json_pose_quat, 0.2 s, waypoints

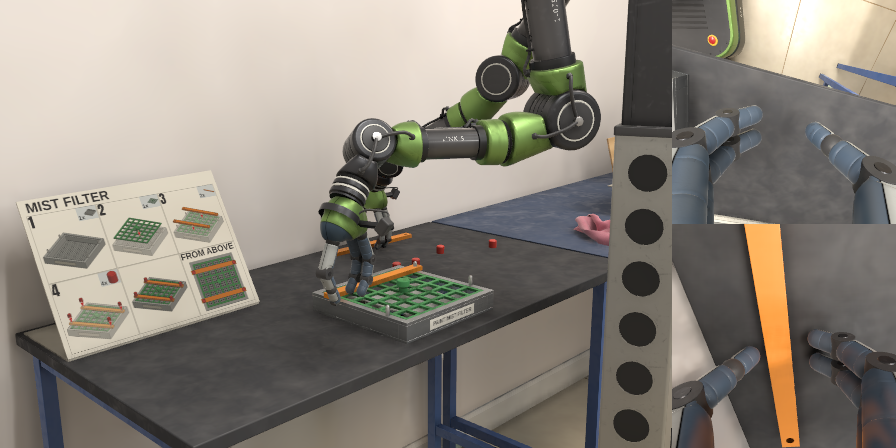R 621 -224 17, 0 -1 -100, -95 31 -1, 42, tips 0 -30 146, 12 29 146, -12 30 146. L 258 480 146, 0 0 -100, 8 100 0, 38, tips 0 28 146, 12 -27 147, -12 -27 147. Base. Camera -411 1530 559, 53 -81 -24, -84 -54 -3
{"right": {"position": [0.621, -0.224, 0.017], "rotation": [0.001, 0.586, -0.810, 0.005], "gripper": 0.042, "thumb": [0.000, -0.030, 0.146], "index": [0.012, 0.029, 0.146], "middle": [-0.012, 0.030, 0.146]}, "left": {"position": [0.258, 0.480, 0.146], "rotation": [0.000, 0.042, 0.999, 0.001], "gripper": 0.038, "thumb": [0.000, 0.028, 0.146], "index": [0.012, -0.027, 0.147], "middle": [-0.012, -0.027, 0.147]}, "base": [0.000, 0.000, 0.000]}

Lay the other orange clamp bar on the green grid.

{"right": {"position": [0.620, -0.224, 0.016], "rotation": [0.002, 0.586, -0.810, 0.004], "gripper": 0.035, "thumb": [0.000, -0.025, 0.145], "index": [0.012, 0.025, 0.146], "middle": [-0.012, 0.026, 0.147]}, "left": {"position": [0.259, 0.480, 0.145], "rotation": [-0.001, 0.042, 0.999, 0.001]}}
